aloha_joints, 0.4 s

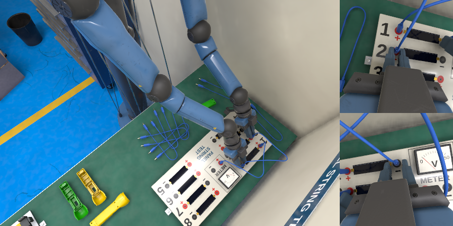R joints -16 25 44 -26 -38 44, 659 -109 55, 58 -11 -80, -20 -98 -1, 27. L joints -18 19 52 -4 -32 10, 635 40 57, 61 -17 -77, -20 -98 5, 12. Torso joints 831. Base. Camera 525 -465 1011, -26 35 -90, 82 58 -1
[-0.319, 0.336, 0.907, -0.064, -0.558, 0.176, 0.13, -0.284, 0.439, 0.760, -0.453, -0.671, 0.769, 0.29, 0.831, 0.000, 0.000, 0.000]

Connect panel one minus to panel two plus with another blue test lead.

[-0.325, 0.377, 0.819, -0.081, -0.553, 0.194, 0.00, -0.282, 0.452, 0.736, -0.454, -0.662, 0.771, 0.29, 0.830, 0.000, 0.000, 0.000]
